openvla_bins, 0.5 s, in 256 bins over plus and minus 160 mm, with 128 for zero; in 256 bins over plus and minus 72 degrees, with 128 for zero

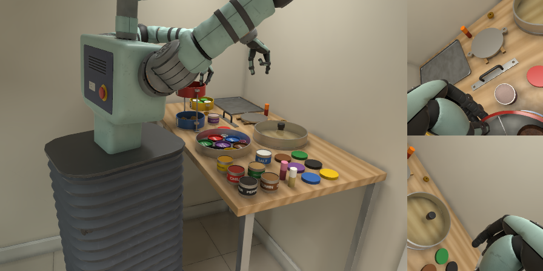R 197 -224 1069, 5 98 19, 92 -12 37, 28, tips 12 11 105, 12 67 105, 6 36 62. L -4 -231 1382, -33 93 13, -68 -14 -72, 0, tips 13 -32 104, 20 -43 105, 5 -44 105. Base. Camera 503, 3 -92 -38

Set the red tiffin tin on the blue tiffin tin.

128 128 128 128 128 128 91 128 128 128 128 128 128 128 128 128 127 158 140 128 128 128 0 128 128 128 128 128 128 128 128 128 128 128 128
